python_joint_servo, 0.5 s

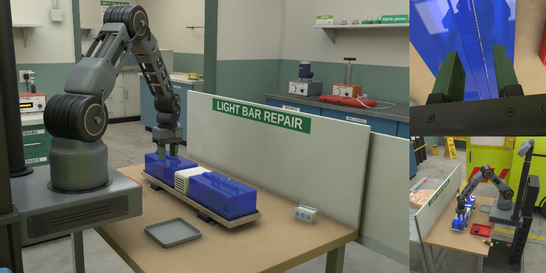R joints -30 37 107 0 36 120, 443 224 116, 0 0 -100, -100 0 0, 36. Torso joints 581. Base. Camera -241 -951 513, 57 79 -23, 81 -58 2
arm.servo_j([-0.528, 0.640, 1.873, -0.001, 0.624, 2.098])
arm.gripper.move(0.036)
torso.move(0.581)
base.move(0.000, 0.000, 0.000)

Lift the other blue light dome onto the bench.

arm.servo_j([-0.456, 0.538, 1.939, 0.007, 0.666, 2.019])
arm.gripper.move(0.032)
